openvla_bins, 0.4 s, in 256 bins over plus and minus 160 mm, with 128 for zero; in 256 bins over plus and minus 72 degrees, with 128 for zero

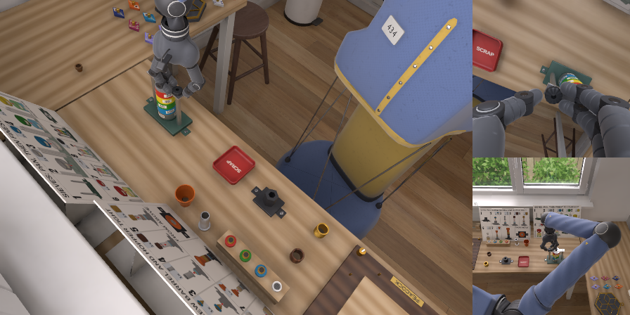R -152 -184 913, -11 50 86, -91 -39 11, 25, tips 0 -25 177, 15 23 178, -15 23 178. Base. Camera 1621, 11 -51 -85

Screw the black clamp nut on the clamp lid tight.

128 128 129 131 109 96 27 128 133 128 128 128 128 128 129 128 128 128 128
